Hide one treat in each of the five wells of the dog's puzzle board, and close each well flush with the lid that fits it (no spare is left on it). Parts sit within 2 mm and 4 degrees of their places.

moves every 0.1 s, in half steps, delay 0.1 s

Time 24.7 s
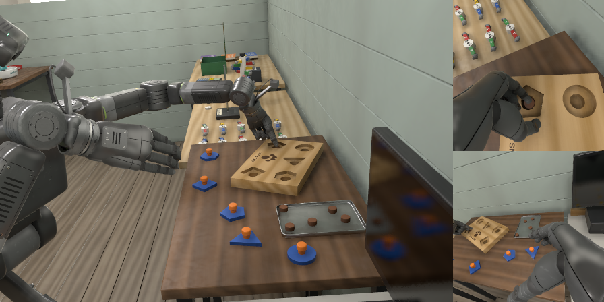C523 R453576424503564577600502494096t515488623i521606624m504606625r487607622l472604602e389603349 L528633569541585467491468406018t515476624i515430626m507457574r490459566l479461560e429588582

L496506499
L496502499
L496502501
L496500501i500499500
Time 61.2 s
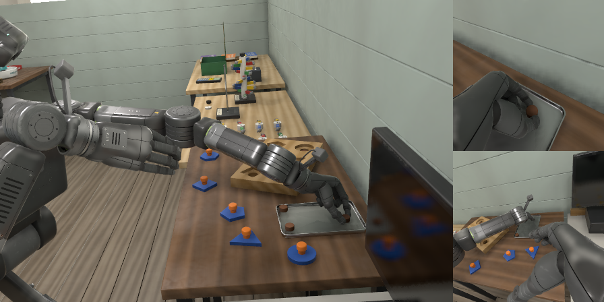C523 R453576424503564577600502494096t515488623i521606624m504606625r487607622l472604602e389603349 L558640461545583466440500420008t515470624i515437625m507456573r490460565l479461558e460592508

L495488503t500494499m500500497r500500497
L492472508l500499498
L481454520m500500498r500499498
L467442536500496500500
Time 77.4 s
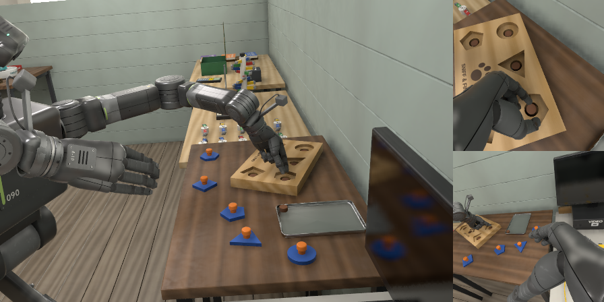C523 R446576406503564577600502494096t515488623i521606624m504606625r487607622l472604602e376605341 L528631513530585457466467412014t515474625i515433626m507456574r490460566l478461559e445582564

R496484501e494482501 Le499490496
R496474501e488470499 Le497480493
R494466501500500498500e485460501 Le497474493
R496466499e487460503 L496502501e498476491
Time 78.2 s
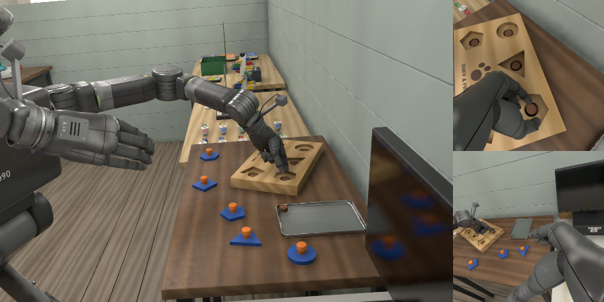C523 R445564406503563577600502494096t515488623i521606624m504606625r487607622l472604602e372592342 L528631513530585457466467412014t515474625i515433626m507456574r490460566l478461559e444574562

R500464500e493458505 L498496500e498476489
R500470498e493464503 Le498478491
R500478498e493472503 L498496500e500482492
R498486498e496482501 Le499490494
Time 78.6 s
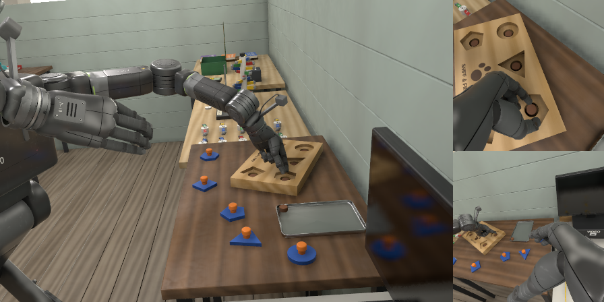C523 R446558406503563577600502494096t515488623i521606624m504606625r487607622l472604602e371583342 L528631513530585457466467412014t515474625i515433626m507456574r490460566l478461559e444569560

hold
hold
hold
R498496502500500500500
hold
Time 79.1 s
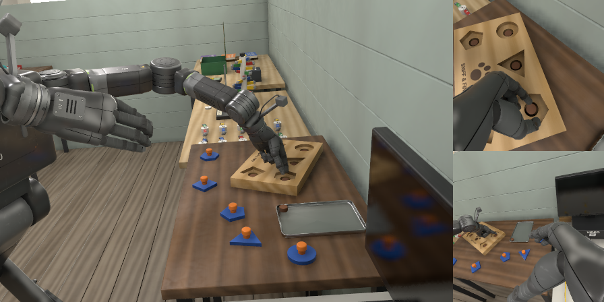C523 R446557406503563577600502494096t515488623i521606624m504606625r487607622l472604602e370581343 L528631513530585457466467412014t515474625i515433626m507456574r490460566l478461559e444568560

hold
L492484488t500505500i500495500
L485474474500502498500t500510500i500490500
L474470451503510495500
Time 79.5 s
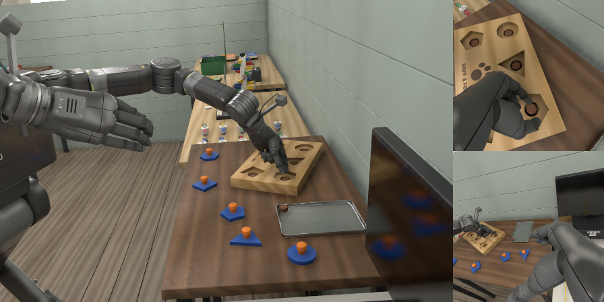C523 R446557406503563577600502494096t515488623i521606624m504606625r487607622l472604602e370581343 L527631512530585457466467412015t515475625i515432626m507456574r490460566l478461559e444567560

L464476432504518491500
L456484414505524487500e507494487
L454490403506528485500e511494480
L451494399507532485500e514498473
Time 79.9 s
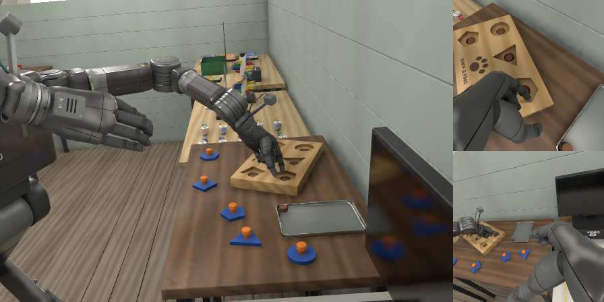C523 R446557406503563577600502494096t515488623i521606624m504606625r487607622l472604602e370581343 L521626500530584456455472415028t515483625i515423626m507456574r490460566l478461559e444566558

L449496398507532485500e515502469
L451498401508532483500e517504463
L451500401506530483500e518506457
L451504401506530485500e519508451
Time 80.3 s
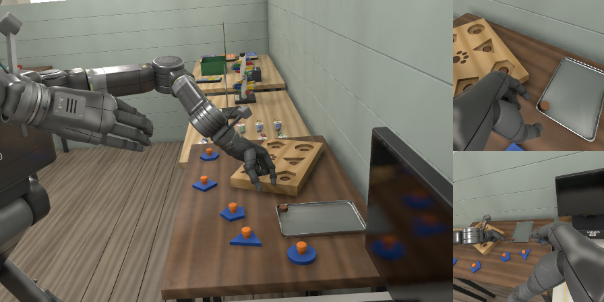C523 R446557406503563577600502494096t515488623i521606624m504606625r487607622l472604602e370581343 L511626479529584454434482427029t515483625i515423626m507456574r490460566l478461559e447566552

L450508403507530485500e518512447
L455514410507530485500e516512446
L459518417505528487500e514514448
L468520435504522491500e510514457
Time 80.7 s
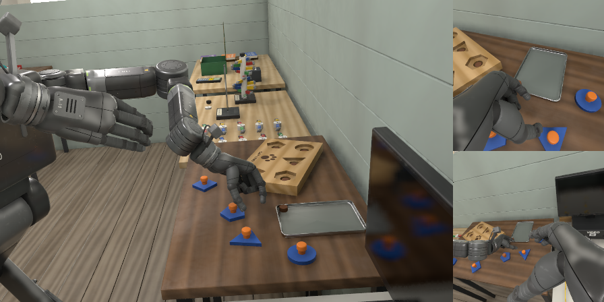C523 R446557406503563577600502494096t515488623i521606624m504606625r487607622l472604602e370581343 L502628458528583452419494442029t515483625i515423626m507456574r490460566l478461559e451568541

L476518453504516493500e507512469
L487510476501508494500
R498498502
hold
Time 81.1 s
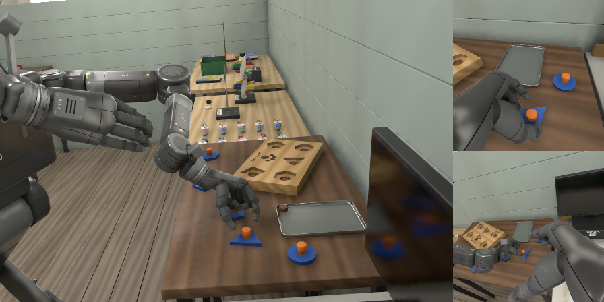C523 R446557406503563577600502494096t515488623i521606624m504606625r487607622l472604602e370581343 L497632448527583451412500452029t515483625i515423626m507456574r490460566l478461559e453570534

hold
R498498502
hold
hold
L500498502
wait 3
L501522504t500492500i500506500
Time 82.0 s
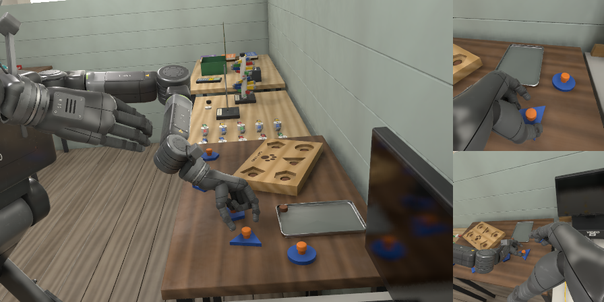C523 R446557406503563577600502494096t515488623i521606624m504606625r487607622l472604602e370581343 L497632448527582450412500452029t515483625i515423626m507456574r490460566l478461559e453570534

L505542507t500486500i500511500
L503536507t500486500i500512500
Lt500488500i501513500
Lt500497499i500504499
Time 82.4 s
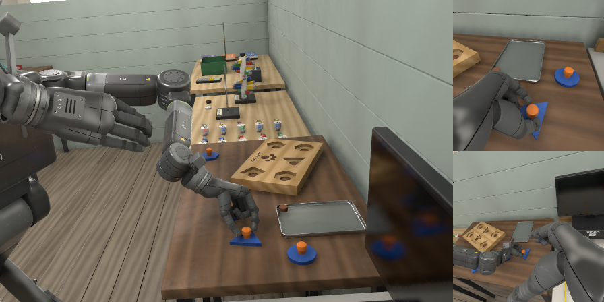C523 R446557406503563577600502494096t515488623i521606624m504606625r487607622l472604602e370581343 L498638449527583451412500452012t515472625i515433626m507456574r490460566l478461559e452574534

Lt501491497i501509497m500500498r500500498l501500498
Lt501485495i502514495m500500497r500500497
L500494502t501483494i502516495r500500497l501500497
L501482506m500500497r500500497
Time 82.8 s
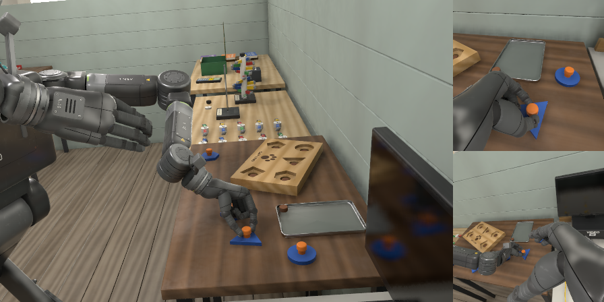C523 R446557406503563577600502494096t515488623i521606624m504606625r487607622l472604602e370581343 L498638449527582451412500452007t515469624i516437625m507456573r490460565l479461558e452574534

L503464513t502483495m500500497r500500497l501500497e499476512
L507444522500492500500t502484495i503517494m500500497r500500497e499466514
L513430534500482500500m500500497r500500497l500500498e498464516
L520436556500472502500m500500497r500499497l500500498e496470526
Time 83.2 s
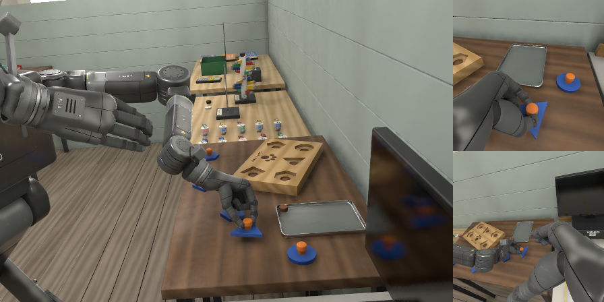C523 R446557406503563577600502494096t515488623i521606624m504606625r487607622l472604602e370581343 L499632451528582451413500450006t515467624i515437625m507456569r490460561l479461555e452570537

L530450577500468502500e492476535
L538468593500468500500m500500497r500499498l500499498e488484542
L541480598500468498500e486492542
L541494600500468500500e487498538
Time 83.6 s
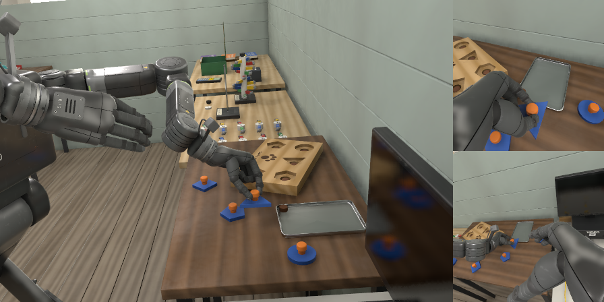C523 R446557406503563577600502494096t515488623i521606624m504606625r487607622l472604602e370581343 L505621465538582458425500433006t515468624i515437625m507456566r490459558l479461553e451565544

L541496600500466500500m499499498r500499499l500499499e485500538
L541498600500466500500e487502532
L541496598500468500500e487500528
L541498600502468500500r499498499l500499500e488500526
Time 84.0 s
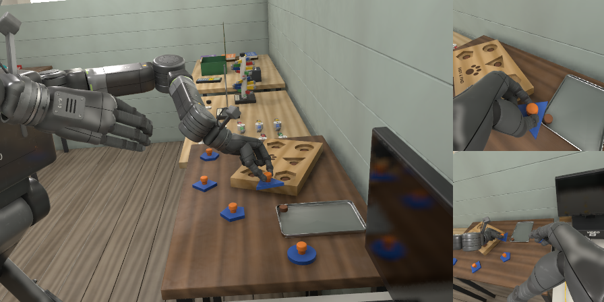C523 R446556406503563577600502494096t515488623i521606624m504606625r487607622l472604602e370581343 L514620486546582467443500418006t515468624i515437625m506455563r490459556l478459551e448565552

L541498598500466500500e492502519
L541498598500466498500e492502517
L541498598500468498500e495502511
L542498596500468500500
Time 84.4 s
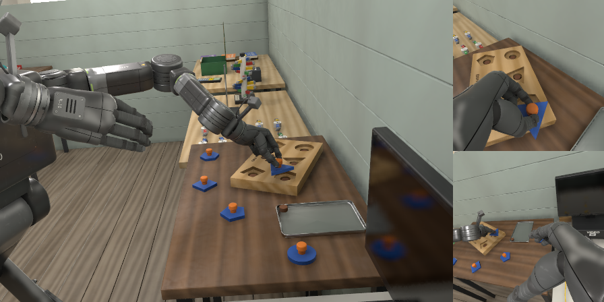C523 R446557406503563577600502494096t515488623i521606624m504606625r487607622l472604602e370581343 L523621507552583479464500407006t515468624i516437625m506455563r490457556l478458551e446565556

L542502596500466500500
L540506593502468500500
L537508589502470500500
L530508575500474498500e505504489
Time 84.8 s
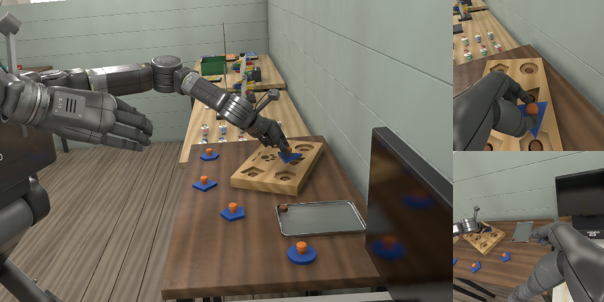C523 R446557406503563577600502494096t515488623i521606624m504606625r487607622l472604602e370581343 L531621525556583490483500401006t515468624i516437625m506455563r490457556l478458551e445566557

L522508556500480498500
L512510529
L502514509
L498508500
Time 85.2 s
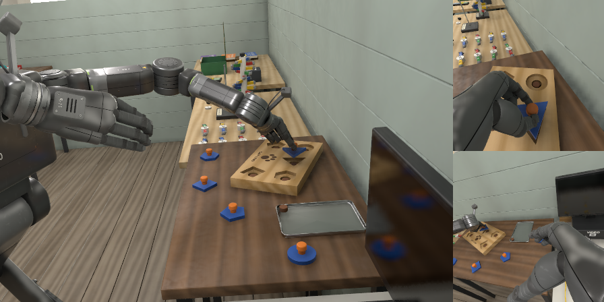C523 R446557406503563577600502494096t515488623i521606624m504606625r487607622l472604602e370581343 L538624540556583500500500400006t515468624i516437625m506455563r490457556l478458551e446568555

hold
hold
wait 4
L497496497
hold
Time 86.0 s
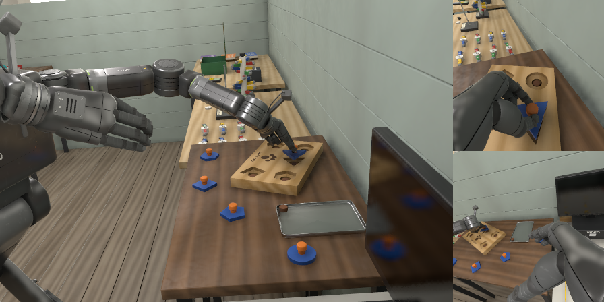C523 R446557406503563577600502494096t515488623i521606624m504606625r487607622l472604602e370581343 L538626540557582500500500400006t515468624i516437625m506455563r490457556l478458551e446568555

hold
hold
L496508499500496500500
L495520497500494498500
L497524497
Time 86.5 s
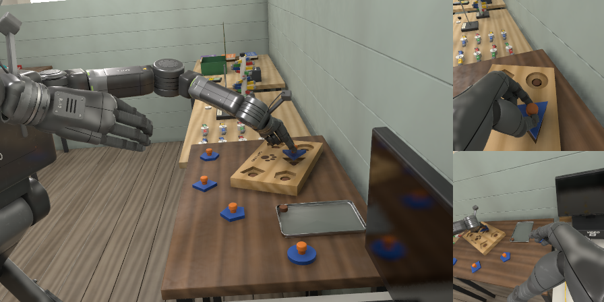C523 R446557406503563577600502494096t515488623i521606624m504606625r487607622l472604602e370581343 L538626539557582500501500400006t515468624i516437625m506455563r490457556l478458551e446569555

L498520498
L498516500
L496514499
L498506500
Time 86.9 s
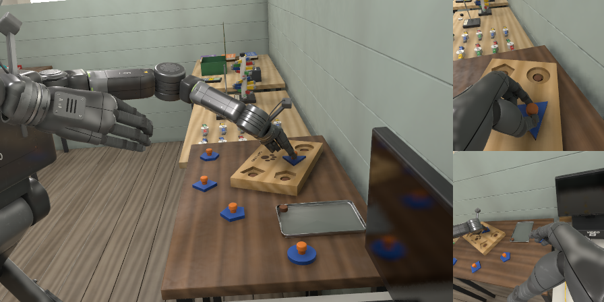C523 R446557406503563577600502494096t515488623i521606624m504606625r487607622l472604602e370581343 L537631539557582502502500400006t515468624i516437625m506455563r490457556l478458551e447571553

hold
L498498500
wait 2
Lt501492498i501508498
L498496500t499500500i500501500
